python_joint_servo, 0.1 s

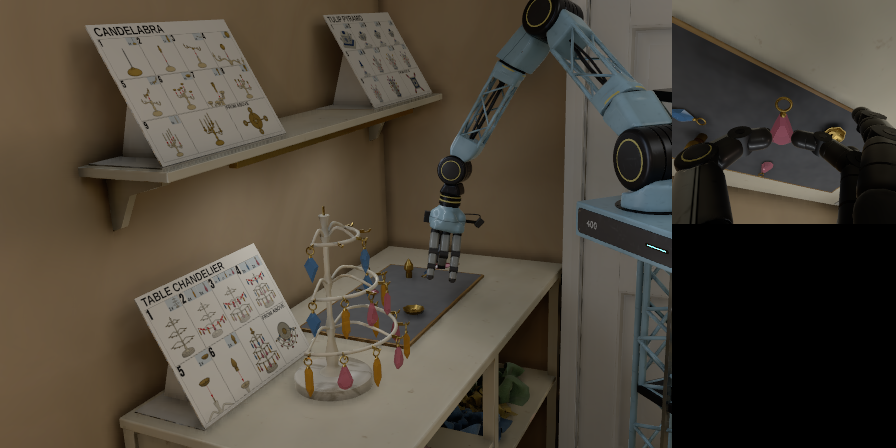R joints 94 50 29 113 -35 21 -109, 301 -567 103, 18 -1 -98, 39 92 6, 22, tips 0 -27 158, 30 97 175, 0 19 160, -30 100 174. Torso joints 652. Base. Camera 1190 1319 788, -29 -92 -26, -95 31 -5
arm.servo_j([1.642, 0.876, 0.498, 1.970, -0.615, 0.363, -1.901])
arm.gripper.move(0.022)
arm.move_thumb(0.000, -0.027, 0.158)
arm.move_index(0.030, 0.097, 0.175)
arm.move_middle(0.000, 0.019, 0.160)
arm.move_ring(-0.030, 0.100, 0.174)
torso.move(0.652)
base.move(0.000, 0.000, 0.000)

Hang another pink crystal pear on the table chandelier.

arm.servo_j([1.577, 0.814, 0.521, 2.045, -0.640, 0.425, -1.919])
arm.gripper.move(0.008)
arm.move_thumb(0.000, -0.021, 0.155)
arm.move_index(0.030, 0.095, 0.176)
arm.move_middle(0.000, 0.010, 0.156)
arm.move_ring(-0.030, 0.097, 0.175)
